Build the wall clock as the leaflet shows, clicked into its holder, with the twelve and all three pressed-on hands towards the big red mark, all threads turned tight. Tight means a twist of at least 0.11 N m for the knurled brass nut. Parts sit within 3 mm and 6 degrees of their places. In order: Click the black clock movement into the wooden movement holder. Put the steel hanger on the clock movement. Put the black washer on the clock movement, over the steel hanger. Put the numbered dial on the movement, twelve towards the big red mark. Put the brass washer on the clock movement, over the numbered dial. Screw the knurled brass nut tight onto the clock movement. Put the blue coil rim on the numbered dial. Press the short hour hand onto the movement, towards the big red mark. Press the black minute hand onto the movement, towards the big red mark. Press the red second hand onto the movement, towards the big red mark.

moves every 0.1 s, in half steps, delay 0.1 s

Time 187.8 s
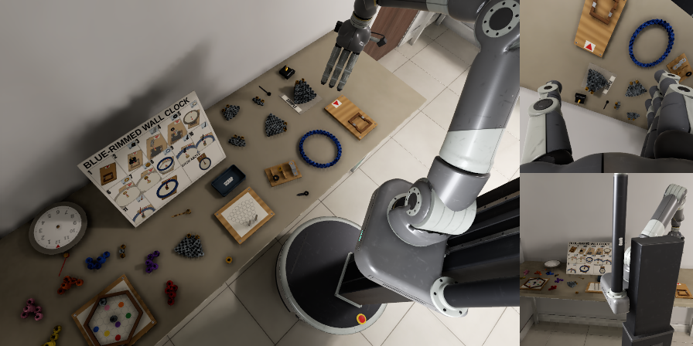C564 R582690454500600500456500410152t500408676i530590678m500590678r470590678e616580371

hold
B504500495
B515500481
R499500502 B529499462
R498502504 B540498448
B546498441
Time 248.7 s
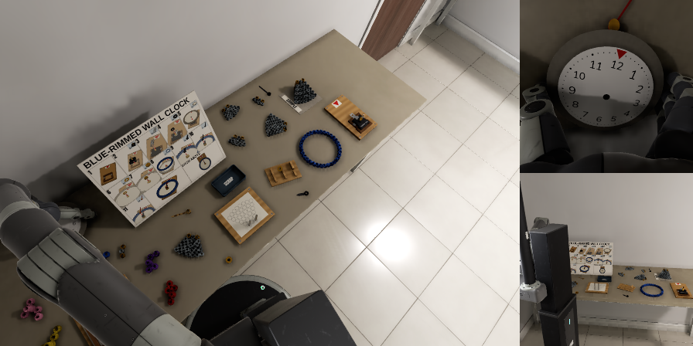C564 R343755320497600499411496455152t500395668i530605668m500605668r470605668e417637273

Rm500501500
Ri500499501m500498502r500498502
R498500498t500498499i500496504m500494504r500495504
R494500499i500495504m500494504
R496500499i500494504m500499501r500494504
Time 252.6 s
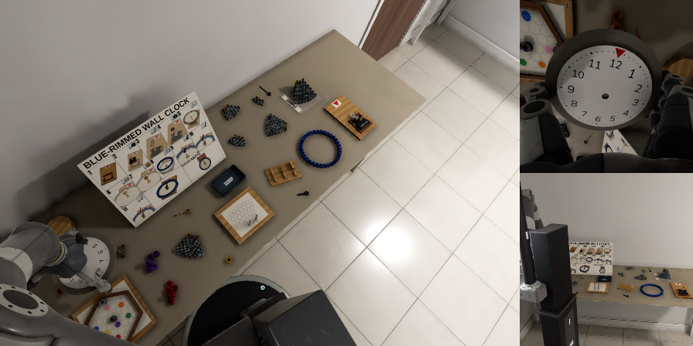C564 R384734285497600504438495579152t500394667i530595676m500600672r470594675e431584241

R578482436500566498500t500504503m500498501r500495503
R567486444500552498500
R548490459498536498500
R529494477498520498500
hold
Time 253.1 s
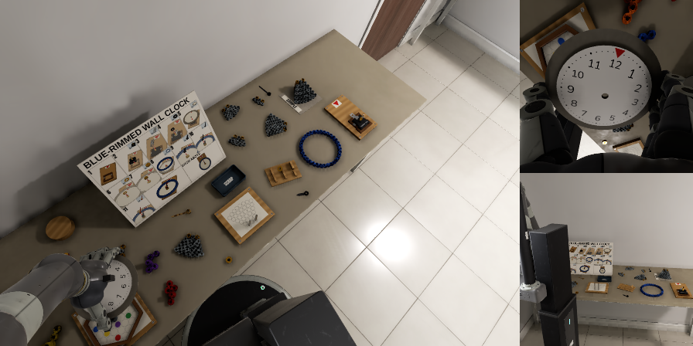C564 R401730271498600504484496599152t500393667i530595676m500600672r470594676e437576229

hold
hold
hold
hold
hold
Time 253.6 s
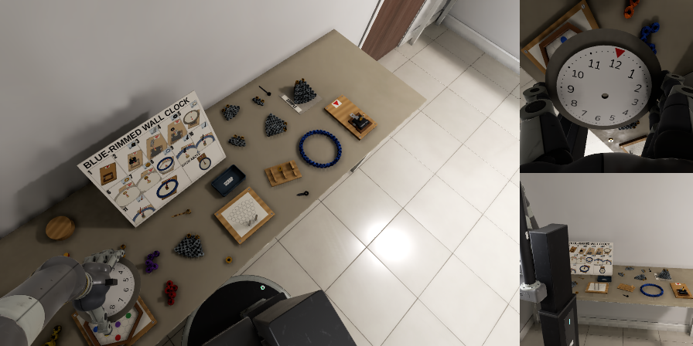C564 R402730270499600504485496599152t500393667i530595676m500600672r470594676e437576229

B496500501
B490500503
R502498500 B483500505
B477500508
B470500510
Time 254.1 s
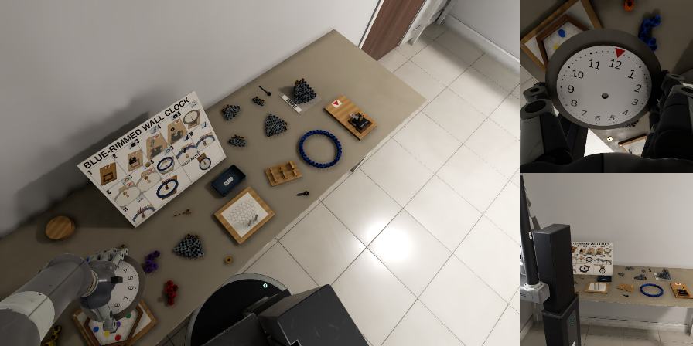C564 R407730272499600504484496599152t500393667i530595676m500600672r470594676e443576232

B463500512
B457499514
B452499517
B448499516
B443499517
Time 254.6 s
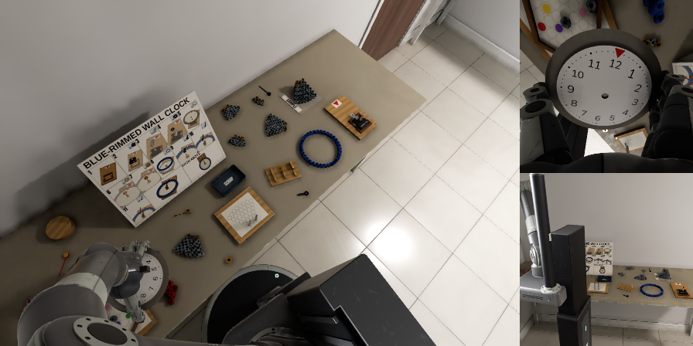C564 R428730280499600504477496597152t500393667i530595676m500600672r470594676e464576241

B439499519
B435499520
B433499521
B431498522
B430498523
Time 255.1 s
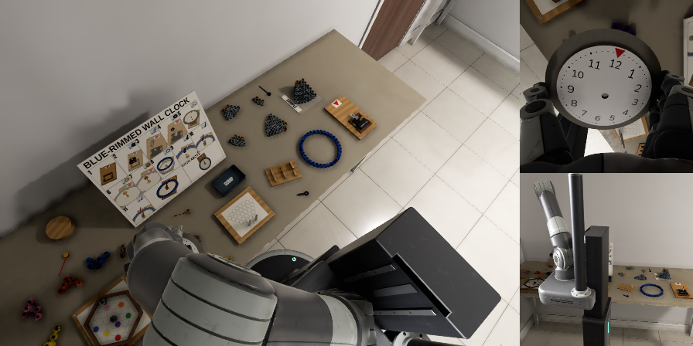C564 R452730291499600504470496595152t500393667i530595676m500600672r470594676e493576256

B429498521
B429499521
B430499521
B431498522
B433498522
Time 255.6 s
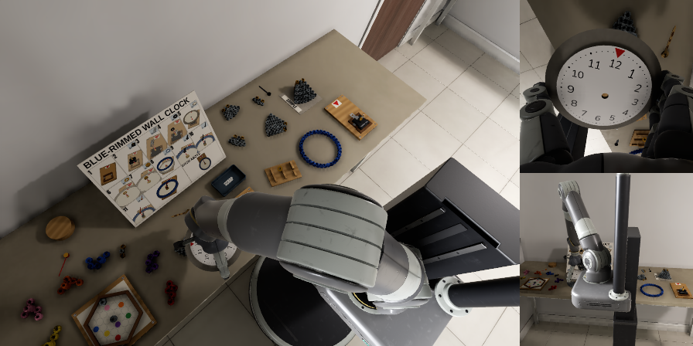C564 R480730307498600504462496592152t500393667i530595676m500600672r470594676e524576275

B436499519
B440499517
B444499518
B448499517
B453499515
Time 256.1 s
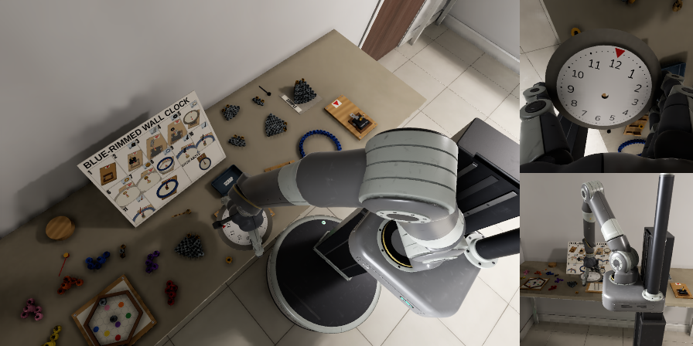C564 R502730322498600503456496590152t500393667i530595676m500600672r470594676e548576294

B459499513
B465499510
B471499508
B477499506
B484500504
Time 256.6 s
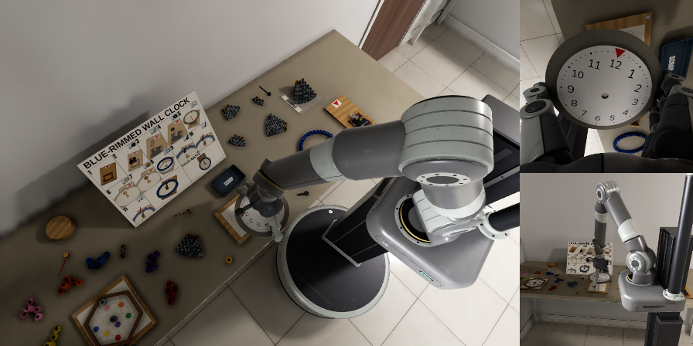C564 R514730331498600503452496588152t500393667i530595676m500600672r470594676e561576304

B491500502
B497500500
B498500495
B496500487
B494500476
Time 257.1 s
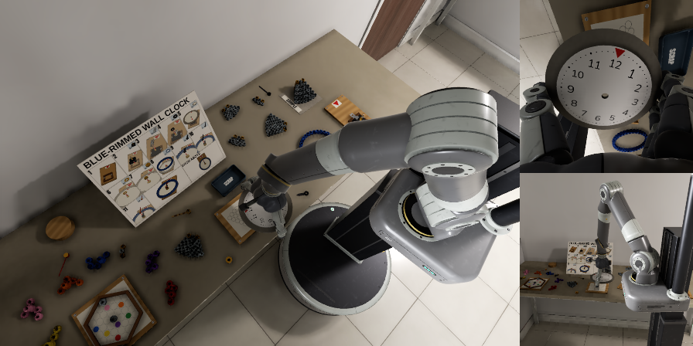C564 R516730335498600504453496588152t500393667i530595676m500600672r470594676e562576308

R501498504 B492500466
B489500458
B487500451
B485500443
B484501437
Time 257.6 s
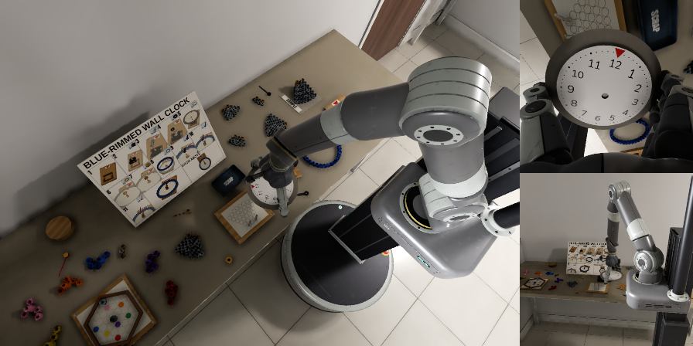C564 R524730359499600504469496595152t500393667i530595676m500600672r470594676e565576324

R500500500r500496502 B482501431
R502500502 B481501426
B480501422
B480501419
B479502418
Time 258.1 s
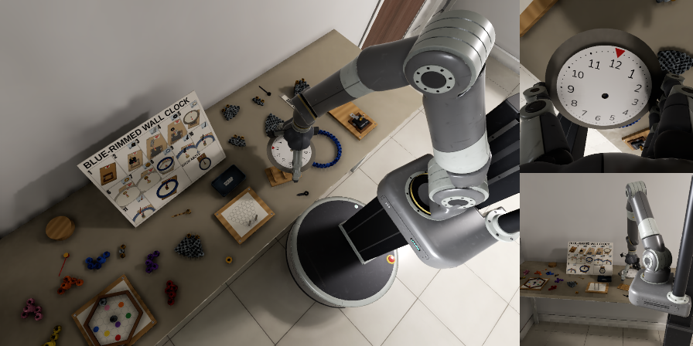C564 R545730393500600504496496600152t500393667i530595676m500600672r470595676e575576348

B479502417
B479502418
B479502420
B480502423
B481501427
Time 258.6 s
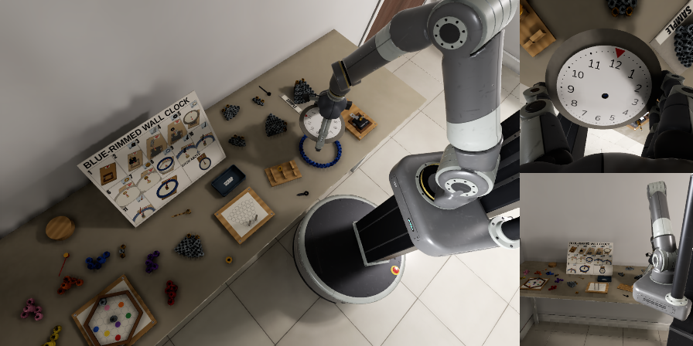C564 R579730423501600504527496596152t500393667i530595676m500600672r470595676e594576371

B482501432
B483501436
B485501443
B487501451
B489501459
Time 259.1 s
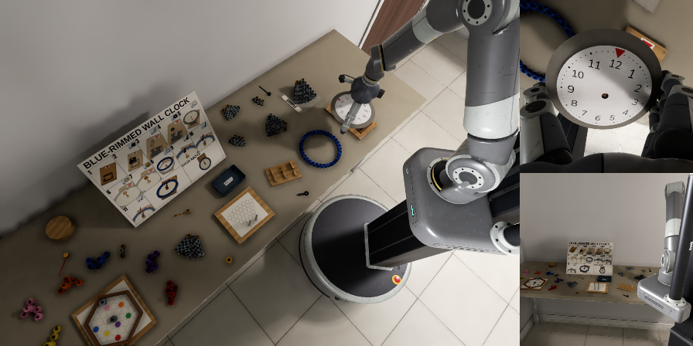C564 R610730438502600503548496588152t500393667i530595676m500600672r470595676e613576384

B491501467
R497498500 B494501475
B496501484
R496500499501500498500 B498501493
hold
